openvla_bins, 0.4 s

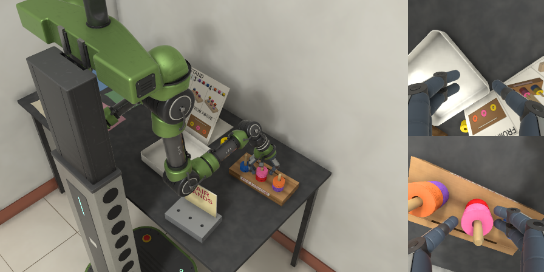R 248 147 1806, 1 72 69, -98 -14 15, 55, tips 0 -37 145, 12 36 146, -12 36 147. L -209 -89 1941, 0 73 68, -1 -68 73, 50, tips 0 34 145, 12 -33 146, -12 -33 146. Base. Camera 2214, 0 -73 -69

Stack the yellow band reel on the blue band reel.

128 111 113 128 128 128 118 128 127 128 128 130 128 128 129 128 128 128 128 128 128 128 101 128 128 128 128 128 128 128 128 128 128 128 128
